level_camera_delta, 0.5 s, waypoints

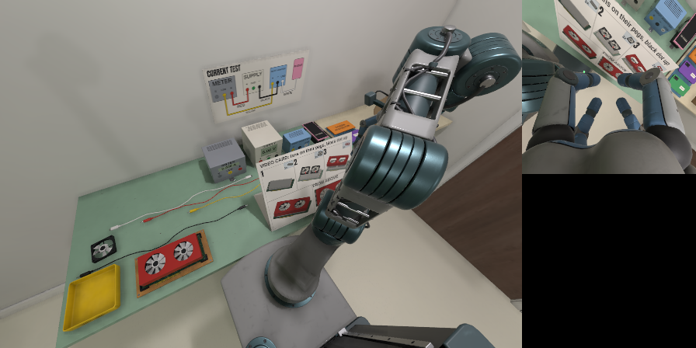R 300 372 381, -21 95 22, 94 13 32, 47, tips 0 -33 157, 33 0 157, 0 33 157, -33 0 157. Base. Head -28 51. Camera 737, 0 78 62, 100 0 0

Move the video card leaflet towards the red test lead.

R440539582474528467499t500500500i501500500m500501500r499500500 B500500500 E501500
